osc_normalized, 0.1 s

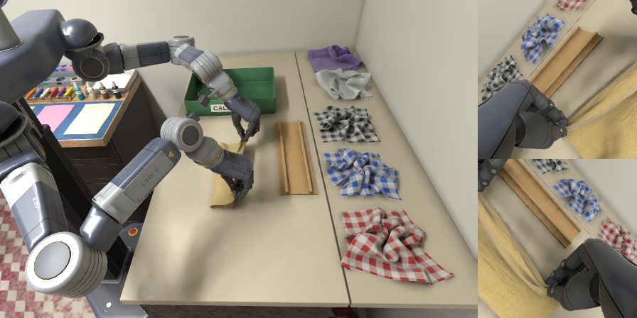R 537 -136 56, -5 -1 -100, 96 26 -6, 0, tips 14 38 125, 21 50 126, 4 50 125, -13 47 122, -28 48 109. L 555 62 58, -6 2 -100, -96 26 6, 0, tips 14 -41 125, 21 -51 126, 2 -50 125, -13 -47 122, -28 -49 109. Base. Camera 602 -637 641, -7 71 -70, 100 4 -7

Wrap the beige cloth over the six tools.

[0.028, -0.005, -0.012, -0.002, 0.006, 0.000, 1.00, 0.000, 0.000, 0.000, 0.000, 0.000, 0.000, 0.000, 0.000, 0.000, 0.000, 0.000, 0.000, 0.000, 0.000, 0.000, 0.027, 0.004, -0.016, 0.000, 0.000, 0.000, 1.00, 0.000, 0.000, 0.000, 0.000, 0.000, 0.000, 0.000, 0.000, 0.000, 0.000, 0.000, 0.000, 0.000, 0.000, 0.000, 0.000, 0.000, 0.000]
